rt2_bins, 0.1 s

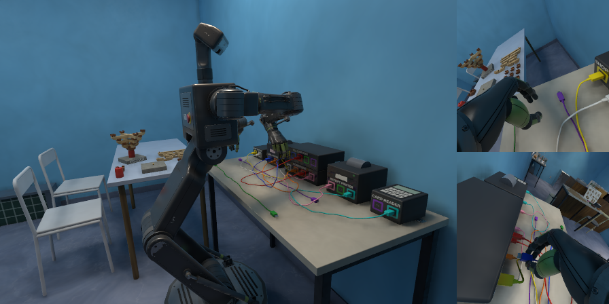R 419 21 118, 16 -9 -98, -23 -97 6, 9, tips 15 34 124, 25 58 126, 7 57 125, -10 43 56, -22 42 50. L 300 391 95, 9 10 -99, 21 -97 -8, 27, tips 15 -26 124, 24 -68 125, 6 -68 125, -10 -40 66, -21 -39 60. Base. Camera -275 -993 444, 35 91 -24, 93 -37 -5

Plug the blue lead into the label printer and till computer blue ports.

0 132 127 128 128 128 128 255 128 128 128 128 128 128 128 128 128 128 128 128 128 128 128 128 128 128 128 128 128 182 128 128 128 128 128 128 128 128 128 128 128 128 128 128 128 128 128 128
